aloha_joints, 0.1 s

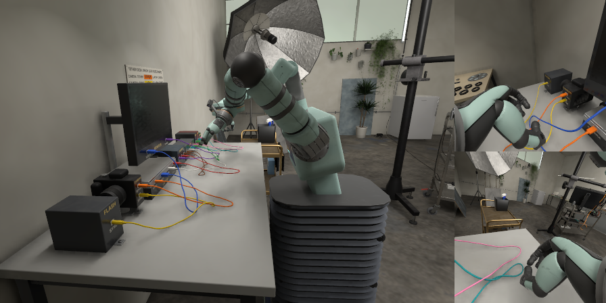R joints 144 82 -130 117 -139 143 -34, 444 -409 140, 29 -40 -87, -82 -58 0, 0, tips 14 32 90, 15 48 92, 5 36 62. L joints 152 58 -109 128 -133 128 -34, 477 174 212, 61 2 -79, 3 -100 0, 17, tips 14 -19 90, 14 -60 91, 6 -37 62. Torso joints 133. Base. Camera 294 1010 423, 10 -96 -27, -99 -10 -2
[2.650, 1.010, -1.903, 2.240, -2.322, 2.243, -0.599, 0.21, 0.014, -0.019, 0.090, 0.014, -0.060, 0.091, 0.006, -0.037, 0.062, 2.515, 1.440, -2.263, 2.047, -2.435, 2.499, -0.595, 0.00, 0.014, 0.032, 0.090, 0.015, 0.048, 0.092, 0.005, 0.036, 0.062, 0.133, 0.000, 0.000, 0.000]

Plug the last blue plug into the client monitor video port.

done
